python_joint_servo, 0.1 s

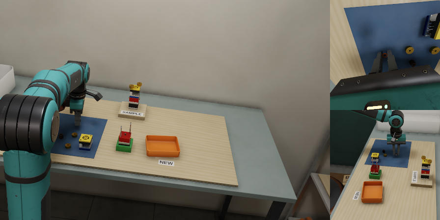R joints -17 5 105 0 70 -95, 660 186 863, 0 0 -100, -92 -38 0, 15. Camera -322 -348 1652, 83 15 -53, 26 -96 13
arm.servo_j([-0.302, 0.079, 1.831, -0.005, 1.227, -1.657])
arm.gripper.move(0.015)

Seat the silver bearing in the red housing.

arm.servo_j([-0.254, 0.039, 1.793, -0.005, 1.307, -1.736])
arm.gripper.move(0.000)
